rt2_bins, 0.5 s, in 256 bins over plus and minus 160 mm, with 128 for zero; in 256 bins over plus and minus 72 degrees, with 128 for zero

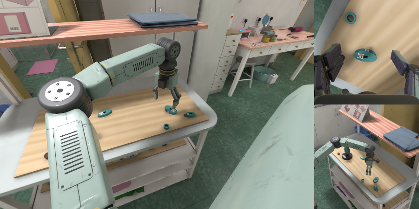R 576 -444 124, 1 -2 -100, 96 26 1, 94. Base. Head -43 40. Camera 218 -58 543, 56 -52 -64, -68 -73 0

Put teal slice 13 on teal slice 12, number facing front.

0 138 84 81 132 130 109 56 128 128 128 128 128
